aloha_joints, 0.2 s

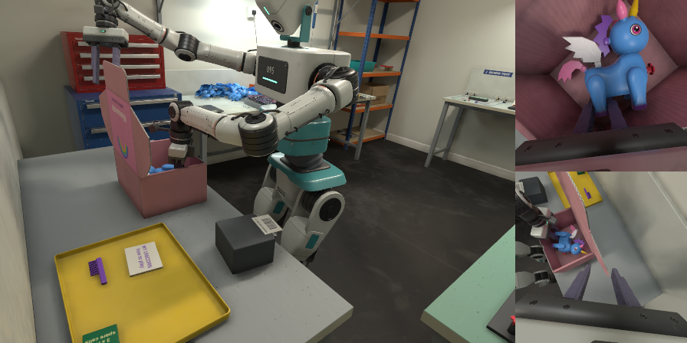R joints 98 24 -57 39 -97 105 -49, 640 -234 336, 15 34 -93, 92 -40 0, 50. L joints 72 17 -85 90 -111 86 49, 473 29 33, 8 -3 -100, -38 -93 -1, 26. Torso joints 365. Base. Camera 649 922 519, -42 -81 -42, -90 43 6
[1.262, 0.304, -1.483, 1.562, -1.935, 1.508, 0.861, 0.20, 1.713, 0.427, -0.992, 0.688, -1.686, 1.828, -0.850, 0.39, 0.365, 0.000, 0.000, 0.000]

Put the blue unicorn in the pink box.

[1.250, 0.306, -1.489, 1.558, -1.947, 1.493, 0.857, 0.00, 1.713, 0.428, -0.992, 0.690, -1.685, 1.828, -0.849, 0.39, 0.365, 0.000, 0.000, 0.000]
